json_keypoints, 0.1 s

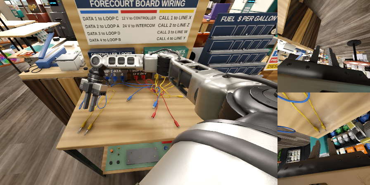R 471 -64 106, -27 59 -76, -91 -42 0, 24. L 445 329 242, 65 0 -76, 0 100 0, 27. Base. Head -40 43. Camera 104 -53 469, 56 -47 -68, -64 -77 0
{"right": {"points": [503.7, -133.9, 197.8, 491.0, -54.3, 106.2, 450.6, -73.0, 106.3]}, "left": {"points": [367.9, 329.0, 333.8, 445.3, 352.4, 242.2, 445.3, 305.6, 242.1]}, "base": [0.0, 0.0, 0.000], "head": [-0.696, 0.751]}

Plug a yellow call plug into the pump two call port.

{"right": {"points": [510.4, -126.6, 165.2, 488.4, -49.0, 73.6, 450.7, -72.6, 73.5]}, "left": {"points": [367.8, 329.1, 333.7, 445.3, 352.4, 242.1, 445.2, 305.7, 242.0]}, "head": [-0.694, 0.751]}
